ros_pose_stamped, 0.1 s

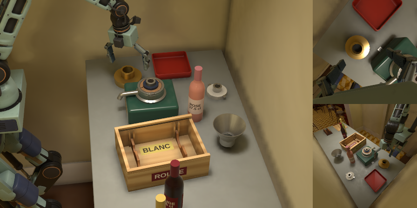R 507 160 107, 13 5 -99, 85 -52 9, 138. Base. Camera 407 -1457 1373, 9 73 -67, 99 -12 1
pose: {position: {x: 0.5075, y: 0.1603, z: 0.1065}, orientation: {x: 0.870, y: 0.487, z: 0.069, w: 0.011}}
gripper: {position: 0.1380}
base: {forward: 0.0000, left: 0.0000, turn_left: 0.000}

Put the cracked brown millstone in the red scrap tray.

pose: {position: {x: 0.5140, y: 0.1285, z: 0.1475}, orientation: {x: 0.919, y: 0.369, z: 0.137, w: 0.016}}
